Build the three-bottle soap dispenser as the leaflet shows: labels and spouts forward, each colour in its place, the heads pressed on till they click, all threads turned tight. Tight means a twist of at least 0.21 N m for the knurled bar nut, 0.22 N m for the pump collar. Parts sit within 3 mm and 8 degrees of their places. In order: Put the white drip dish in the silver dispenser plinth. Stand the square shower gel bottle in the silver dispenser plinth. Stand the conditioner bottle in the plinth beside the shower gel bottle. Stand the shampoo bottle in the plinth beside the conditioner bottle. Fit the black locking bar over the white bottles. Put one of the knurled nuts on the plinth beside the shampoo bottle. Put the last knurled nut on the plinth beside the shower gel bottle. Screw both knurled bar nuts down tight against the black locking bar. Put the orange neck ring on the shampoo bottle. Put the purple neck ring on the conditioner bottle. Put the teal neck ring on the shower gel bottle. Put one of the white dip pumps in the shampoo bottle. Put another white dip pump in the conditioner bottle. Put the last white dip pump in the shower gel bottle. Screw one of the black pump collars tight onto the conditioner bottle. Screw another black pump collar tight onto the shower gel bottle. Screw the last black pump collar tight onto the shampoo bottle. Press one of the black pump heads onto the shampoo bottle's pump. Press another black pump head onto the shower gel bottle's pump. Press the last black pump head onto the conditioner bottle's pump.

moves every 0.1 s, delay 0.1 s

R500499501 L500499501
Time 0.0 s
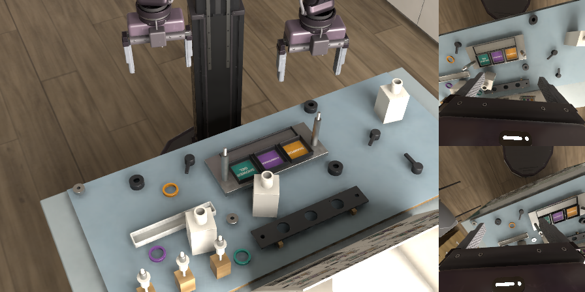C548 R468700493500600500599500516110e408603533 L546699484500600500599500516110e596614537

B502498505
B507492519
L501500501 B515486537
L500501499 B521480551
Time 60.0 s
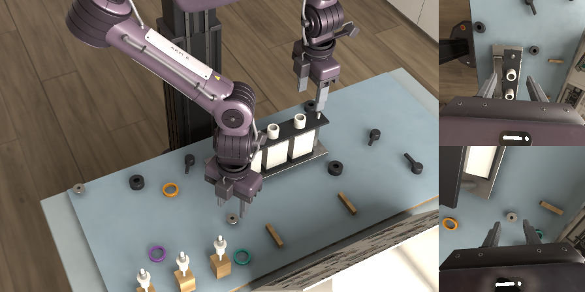C548 R506752436500600500583500444045e447642462 L554718490500600500543500410060e601623542

L544494524e525499536
R500499502500500500500 L545494524e523501537
R500499501 L545494524e520502537
L545495524e518503538
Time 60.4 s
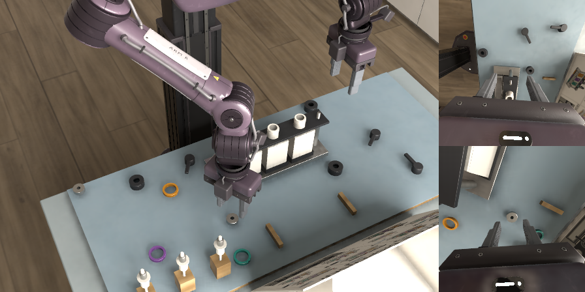C548 R506752436500600500583500444045e447642462 L574716500500600500543500410060e612623560

L545495523e515505537
L545494523e512507536
L544495523e510508535
L544496523e508509532
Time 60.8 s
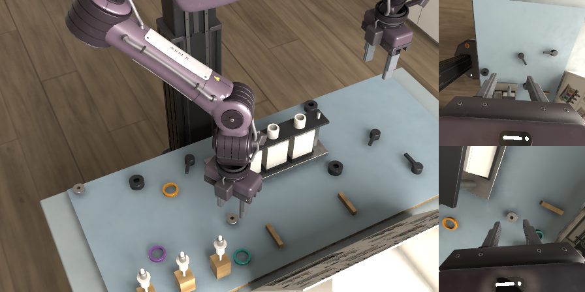C548 R506752436500600500583500444045e447642462 L594714509500600500543500410060e618626578

L542498522e506510529
L532505518e504510519
L520512512e503509509
L510510505e501504501
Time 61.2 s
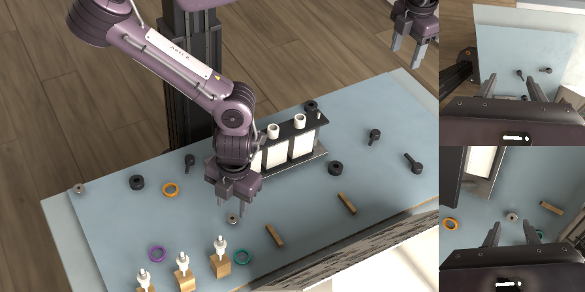C548 R506752437500600500583500444045e447642462 L609716517500600500543500410060e620631588

hold
hold
L498498501
R499499501
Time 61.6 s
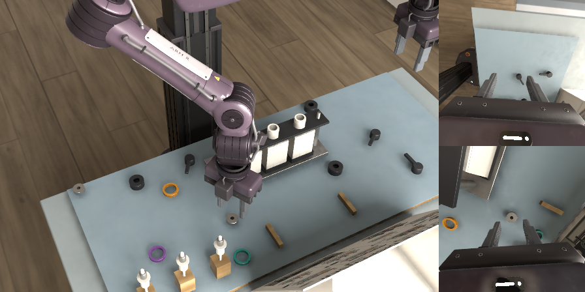C548 R506752436500600500583500444045e447643462 L610717517500600500543500410060e620631588

hold
hold
R498500500 L498499500
hold
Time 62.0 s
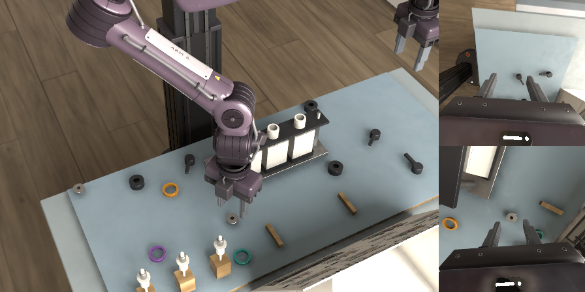C548 R506752436500600500583500444045e447643462 L610717517500600500544500410060e620631588

hold
L498499501
hold
R499505501
R499518501
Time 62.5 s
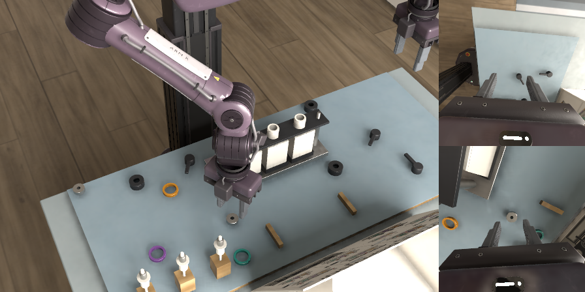C548 R506752436500600500583500444045e447643462 L610717517500600500544500410060e620631588

R499526501
R499524501
R499516501
R499507501
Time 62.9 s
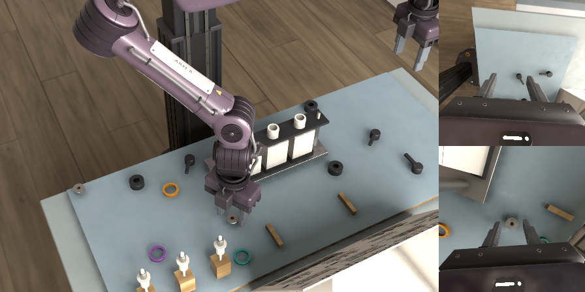C548 R506762436500600500583500444045e450649462 L610717517500600500543500410060e620631588

hold
hold
R499499501500500500471
hold
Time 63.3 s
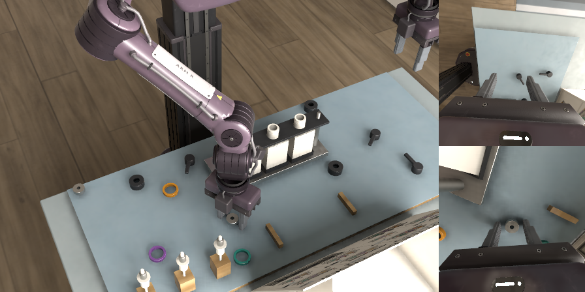C548 R506763437500600500583500444045e450649462 L610717517500600500544500410060e620631588

hold
hold
hold
hold
hold
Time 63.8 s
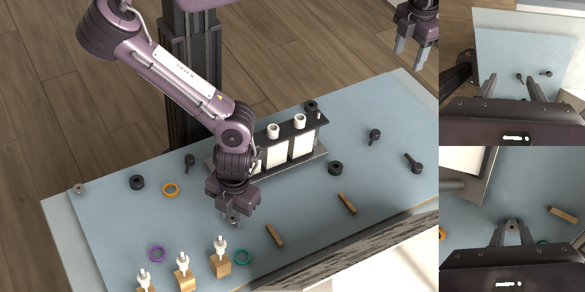C548 R506763437500600500583500444027e450649462 L610717517500600500543500410060e620631588

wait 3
R501480503500497499500
R505462508500494499500
R513456516500493500500
R520460524500492501500
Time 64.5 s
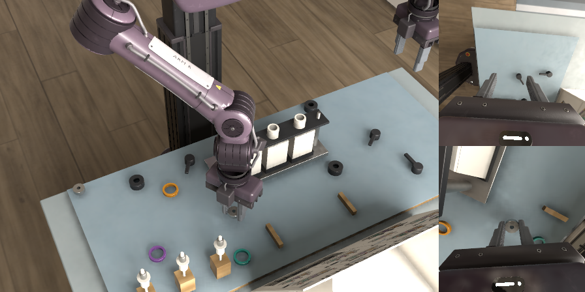C548 R508753439501600500586499449027e448642462 L610717517500600500543500410060e620631588

R526465529500491501500
R528471532500491500500
R530475534501492500500
R530477534501492500500
